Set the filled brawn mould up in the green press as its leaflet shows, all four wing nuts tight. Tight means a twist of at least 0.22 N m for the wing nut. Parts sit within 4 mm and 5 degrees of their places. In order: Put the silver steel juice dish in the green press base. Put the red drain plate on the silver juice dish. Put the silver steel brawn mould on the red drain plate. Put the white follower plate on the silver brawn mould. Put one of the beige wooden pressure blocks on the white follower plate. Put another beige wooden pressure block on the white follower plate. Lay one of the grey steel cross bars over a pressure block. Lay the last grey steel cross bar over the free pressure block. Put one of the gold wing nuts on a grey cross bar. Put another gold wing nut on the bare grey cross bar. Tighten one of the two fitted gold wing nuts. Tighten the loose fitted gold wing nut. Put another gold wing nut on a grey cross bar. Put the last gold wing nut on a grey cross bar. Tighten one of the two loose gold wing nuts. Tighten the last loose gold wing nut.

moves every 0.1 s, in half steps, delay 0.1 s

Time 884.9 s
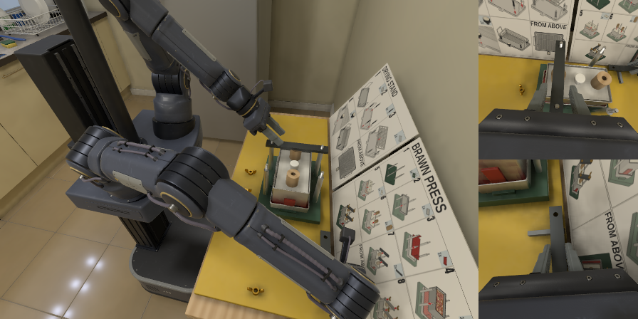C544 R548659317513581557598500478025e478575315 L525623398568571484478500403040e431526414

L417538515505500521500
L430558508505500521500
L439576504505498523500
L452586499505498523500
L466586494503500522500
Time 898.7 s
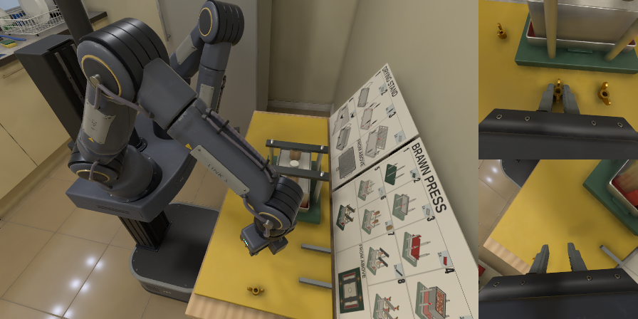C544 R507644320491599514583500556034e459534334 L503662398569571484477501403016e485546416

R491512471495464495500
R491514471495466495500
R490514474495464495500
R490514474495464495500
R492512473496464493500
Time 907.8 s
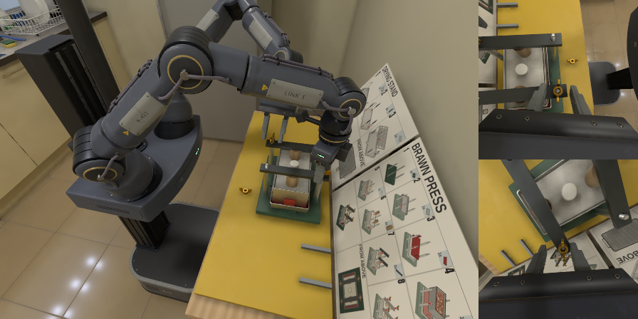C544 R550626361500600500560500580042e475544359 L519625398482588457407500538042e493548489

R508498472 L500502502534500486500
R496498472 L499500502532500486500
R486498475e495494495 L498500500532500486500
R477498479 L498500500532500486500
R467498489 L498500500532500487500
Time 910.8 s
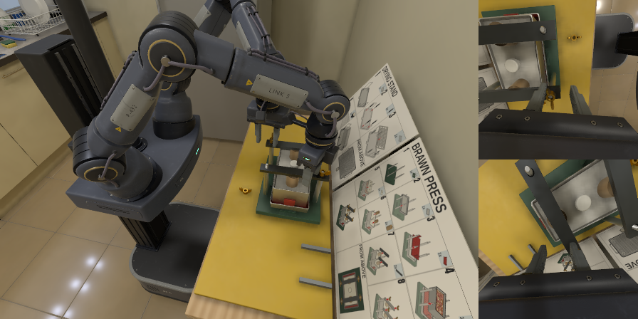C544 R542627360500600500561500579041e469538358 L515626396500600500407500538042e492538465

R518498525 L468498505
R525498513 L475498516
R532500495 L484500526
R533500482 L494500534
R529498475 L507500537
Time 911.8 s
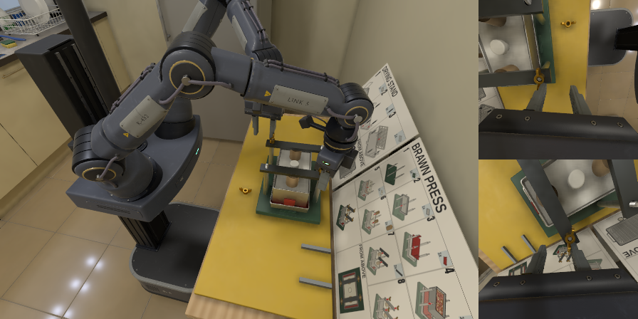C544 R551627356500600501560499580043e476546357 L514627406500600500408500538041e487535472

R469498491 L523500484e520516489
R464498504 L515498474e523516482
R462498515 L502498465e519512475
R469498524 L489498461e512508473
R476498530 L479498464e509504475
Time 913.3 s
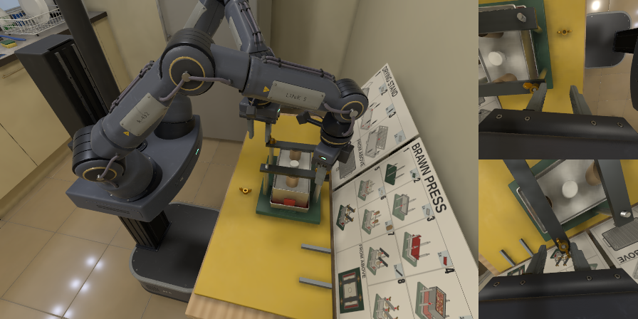C544 R551627360500600500560500580042e475545359 L510627403500600499408500538042e487535470

R497498470 L527498518e509510510
R487500472 L528498508e515514505
R477500479 L526500496
R467498489 L523500484
R464498504 L512498473
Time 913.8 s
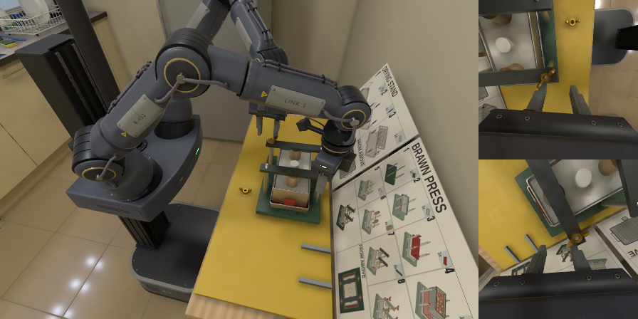C544 R549627354500600500561499580042e474544356 L517627406499600500408500538041e489536472

R465498516 L500498465
R469498524 L489498461
R476498530 L482498465
R487498532 L475498473
R499498533 L471498482
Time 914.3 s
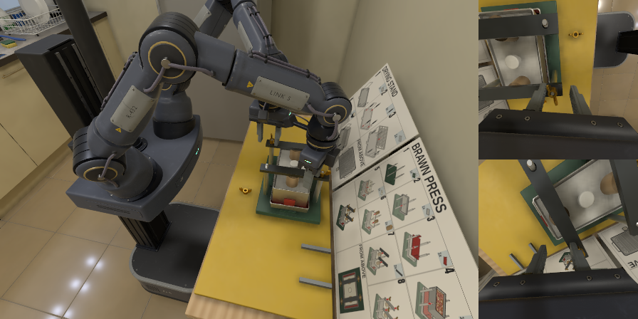C544 R542627358500600500561500579042e469538357 L516627397500600500407500538042e492538466

R509500529 L468500493
R518500525 L468500503
R525498511 L475498516
R529498493 L484498528e491496525
R529498491 L494500534
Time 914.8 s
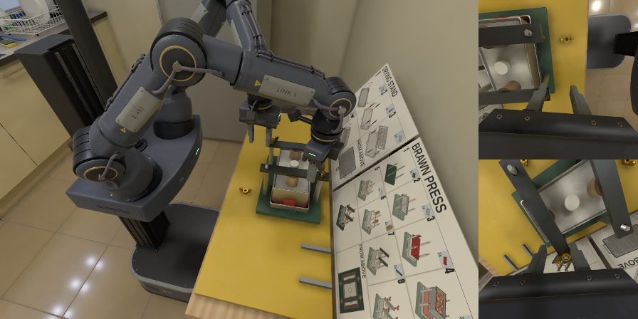C544 R546627363500600500561500580041e472541360 L509627398500600500408500538042e489536466

R523498501 L507500537
R512500509 L509500531
hold
hold
L498498500
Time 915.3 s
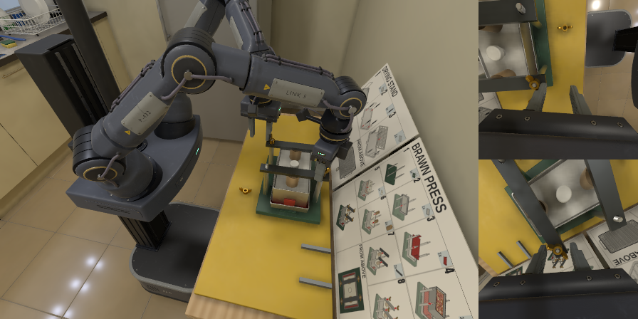C544 R551627364500600500560500580042e475545360 L510627404500600500408500538042e487535471

hold
L505498503
L515498511
L524498513
R498498500 L528500508
L526500498
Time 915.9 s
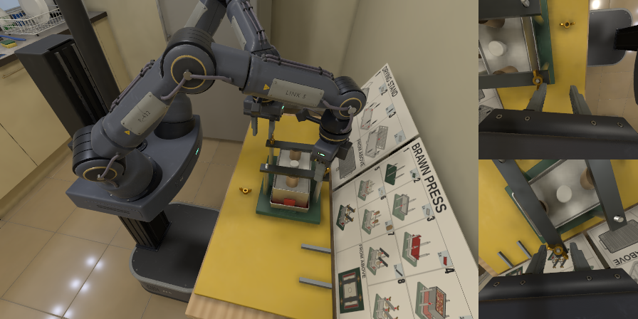C544 R550627364500600500561500580042e475545360 L513627406500600500408500538042e487535472

L524500486
L512498473
L500498463
L498498466
L507498478e515514486
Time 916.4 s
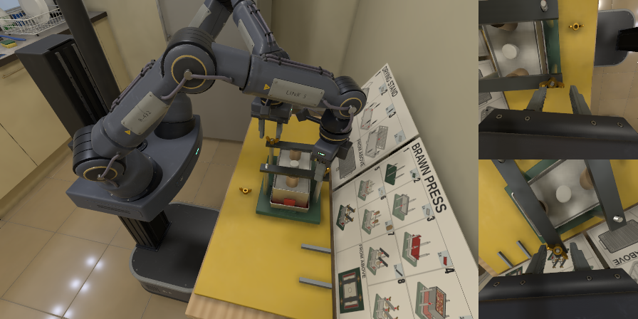C544 R551627364500600500560500580042e475545361 L518627402500600500407500538042e491537468

L510498490
hold
hold
R498498500500500500460 L498500500500500500460
R498498500500500500460 L498500500500500500460
R498500499500500500460 L498498500500500500460
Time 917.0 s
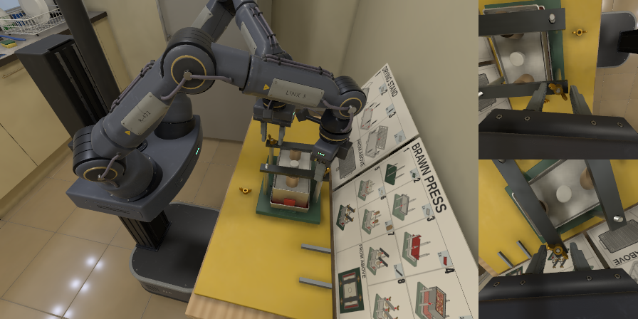C544 R551627364500600500561500580042e475545360 L520627398500600500408500538042e493539466

L498498500
R496498501500500500460 L498498500500500500466
R498498500
hold
hold
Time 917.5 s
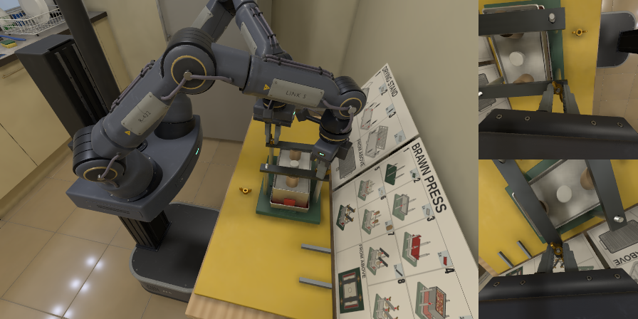C544 R550627364500600500560500580015e475545361 L520627399500600500408500538016e493539466

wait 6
L500498498
hold
hold
R498498500500532500500 L499498496500532498500
R498498500500566500500 L500498498500564498500
R498498500500576500500 L500498498500576500500e517520510
R498498500500570498500 L500498498500572500500
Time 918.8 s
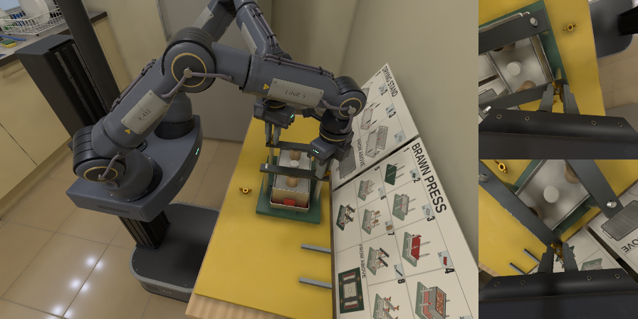C544 R550627364500600500582500557015e475545362 L520627399500600500423500564015e494540467

R498498500500566498500 L500498498500568500500
R498498500500562500500 L499498496500564500500
R498498500500554500500 L499498496500554500500e514518509
R498498500500546500500 L499498496498544499500
R498498500500528500500 L500498498498528499500
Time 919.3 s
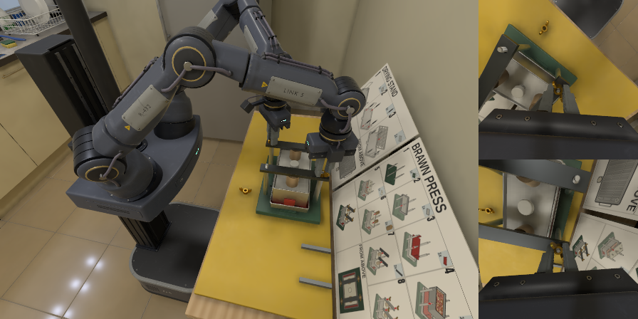C544 R551627364500600500600500505015e475545366 L520627399500600500468499595016e497544469

hold
hold
R498498500500502500520 L499498496500504500520
hold
hold
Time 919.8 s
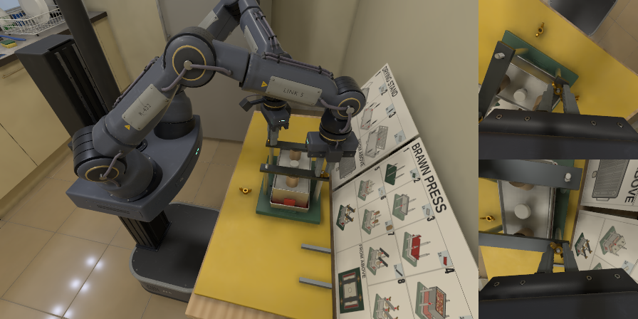C544 R550627364500600500600500498016e475546367 L520627399499600500475500597016e498545470

hold
hold
hold
L498494500
L498476500
L501460504
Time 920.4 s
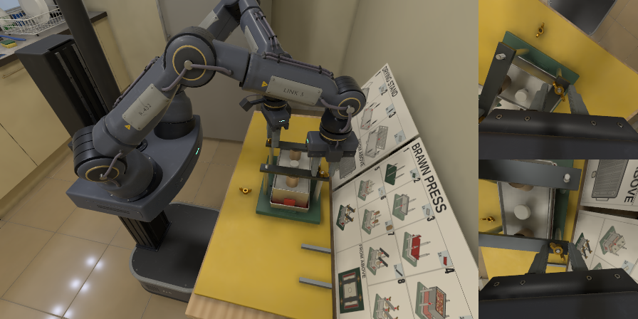C544 R551627364500600500600500497036e475546367 L520627398500600500476500597036e498545470

L507458513500502500500
R498494499 L518472523
R498476500500496500500 L531500536500504500500
R496456501500490500500 L541528546500506500500e511522528
R487448505500480498500 L548552555500508500500e518534533
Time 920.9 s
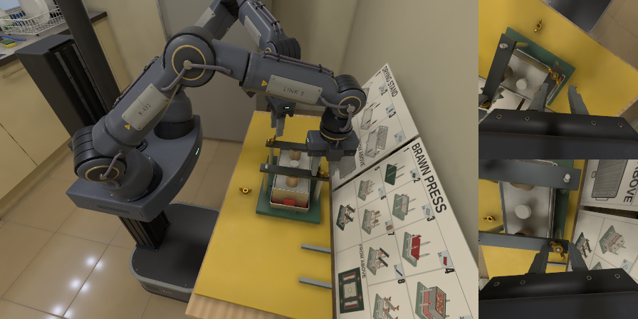C544 R550625364500600500600500498036e475545367 L524620403500600500478500598036e495543474

R473452508500474500500 L550568558500508500500e521538530
R450470516500470500500 L546574555500508498500e520538526
R432486524500464500500 L541582554500508498500e522544526
R422500526500462500500 L532584548502508500500e523546521
R420506527500462500500 L524582542502506500500e522544517
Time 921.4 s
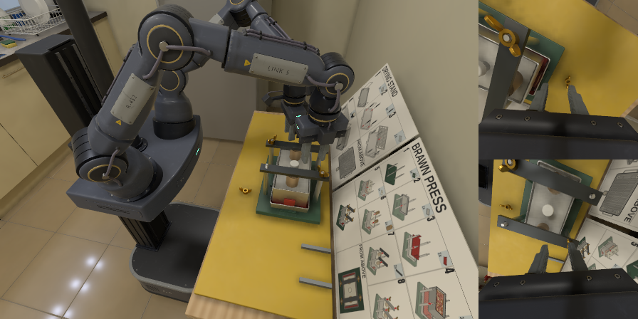C544 R541616367500600500597500523036e465535366 L537638418500600499486501599036e500553482

R422512526500464502500 L513564528500504498500
R424514526500464502500 L504544518500504498500
R423518524500462500500 L500522508
R423522524500462500500 L498506500
R425530521500462500500e467484497
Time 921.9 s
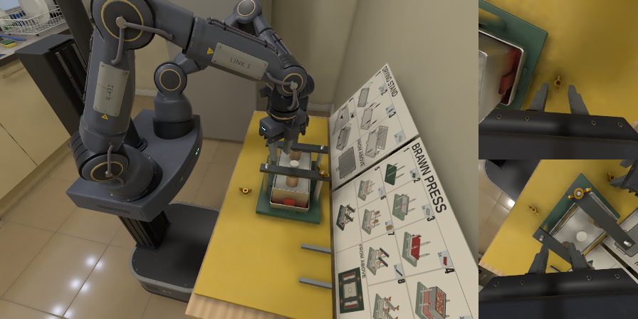C544 R520620375500600500583500556036e451525364 L541654425500600500490500599036e504561485

R430536518500464500500
R434546515500462500500
R443556511500462502500
R454564505500464502500
R465572498500464500500
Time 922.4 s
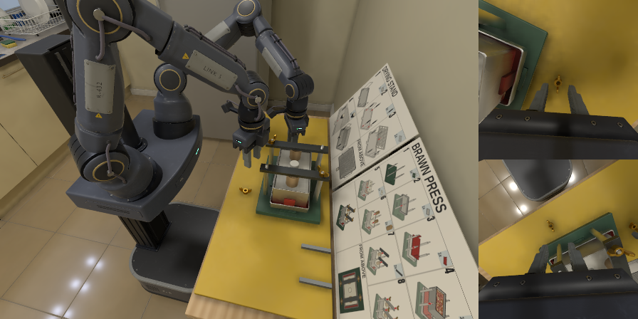C544 R502631380500600500557500582036e445522362 L541654425500600500490500599036e504561485

R475576491500462500500
R487572489500464500500
R493564487500470500500
R497548488500478500500
R499524494502488500500
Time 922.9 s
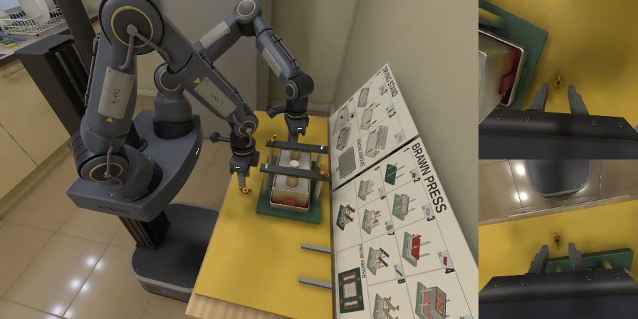C544 R497651378500600500527500596036e456528363 L541654425500600500490500599036e504561485

hold
hold
hold
R500516500498500500500 L500516500
R502534500498500499500 L500534500500502500500
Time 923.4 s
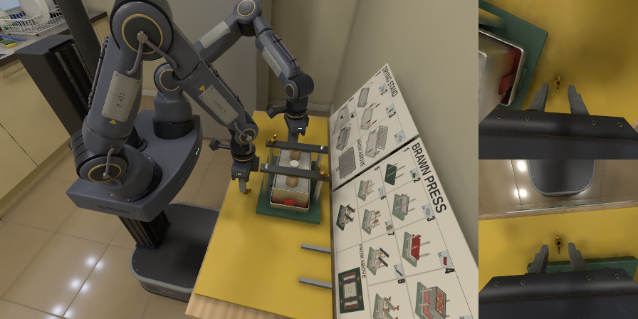C544 R497654377500600501522500598036e458529362 L541654425500600500490500599036e504561485

R502540500 L498540500
R498534499 L498536499
R498518499 L498520499
hold
hold
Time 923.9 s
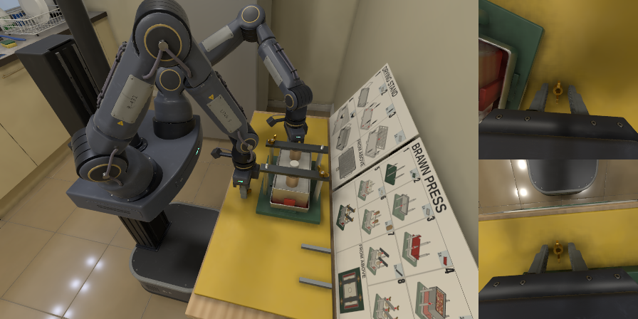C544 R497663377500600499522501598036e464534365 L542663425500600500491500600036e506565483

R498498500500500500464 L498498499500500500464
hold
hold
R498500499
hold
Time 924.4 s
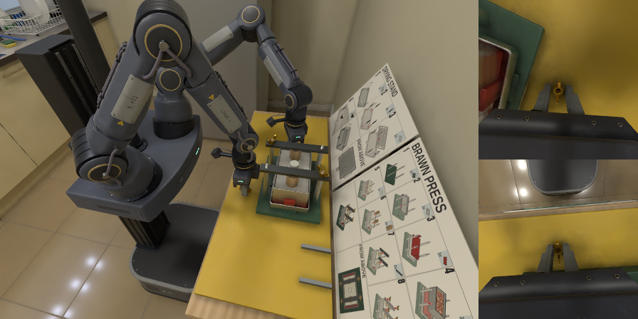C544 R497663378500600499522501598016e464534366 L542663425500600500491500600019e506565483

hold
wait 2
R498478499 L498478499
R498454499 L500454498500502500500e489484507
R498428500 L502428489500506500500e486476503
R498412499 L508416480500510500500e488472493
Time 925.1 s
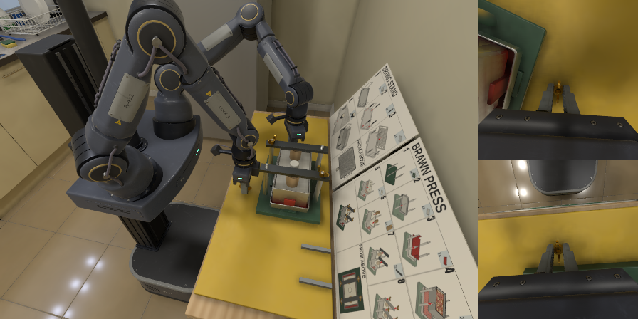C544 R497658378500600499522500598016e461531364 L542659425500600500491500600016e505563484

R503402497 L514412462500514500500e497474476
R511400495 L519416450500516500500e504484464
R526404490 L525422439500516500500e512492452
R540414485500502502500 L525432433500516500500e516500443
R551424482 L530434425500518500500e520506434
